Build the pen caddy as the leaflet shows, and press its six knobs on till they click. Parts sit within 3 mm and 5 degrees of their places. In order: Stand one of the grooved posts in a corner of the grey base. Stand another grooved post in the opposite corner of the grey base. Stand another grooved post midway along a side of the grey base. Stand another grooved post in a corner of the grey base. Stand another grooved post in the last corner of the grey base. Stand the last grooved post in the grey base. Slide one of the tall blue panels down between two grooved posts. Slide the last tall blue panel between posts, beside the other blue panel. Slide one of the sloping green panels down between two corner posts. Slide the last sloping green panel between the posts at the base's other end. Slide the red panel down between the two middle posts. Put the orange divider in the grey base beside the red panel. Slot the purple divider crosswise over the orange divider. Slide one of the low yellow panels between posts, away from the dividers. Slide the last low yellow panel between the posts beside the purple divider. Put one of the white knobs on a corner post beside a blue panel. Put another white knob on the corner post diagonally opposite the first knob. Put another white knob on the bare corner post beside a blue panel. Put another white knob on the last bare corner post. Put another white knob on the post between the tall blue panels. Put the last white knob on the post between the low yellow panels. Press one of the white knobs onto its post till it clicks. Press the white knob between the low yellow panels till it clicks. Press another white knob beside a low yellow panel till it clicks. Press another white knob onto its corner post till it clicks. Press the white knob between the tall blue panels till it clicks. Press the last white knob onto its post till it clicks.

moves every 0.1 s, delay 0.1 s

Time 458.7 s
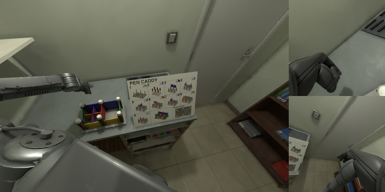C548 R609530314500600500539500592081t513489603i518589604m503590605r490590602l476588586e610502219 L413617358500600501530501405000t517463568i514460604m505463562r491467556l482468550e383540277 E523549

hold
hold
hold
hold
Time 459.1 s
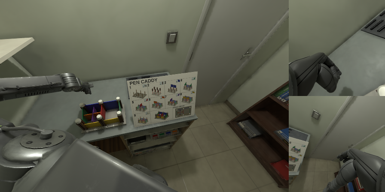C548 R609530314500600500539500592081t513489603i518589604m503590605r490590602l476588586e610502219 L413617358500600501530501405000t517463568i514460604m505463562r491467556l482468550e383540277 E523549

done
